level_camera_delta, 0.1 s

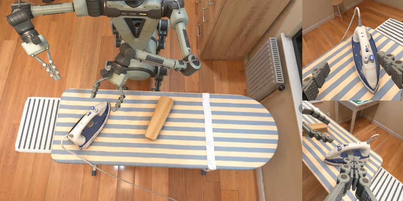R -373 824 397, 45 57 -69, -84 0 -54, 0. L -189 903 310, -43 60 -67, -84 -1 54, 101. Camera 1945, 1 94 34, 100 -1 0

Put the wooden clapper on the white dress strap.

R500500500500500500501 L549505506501496499500
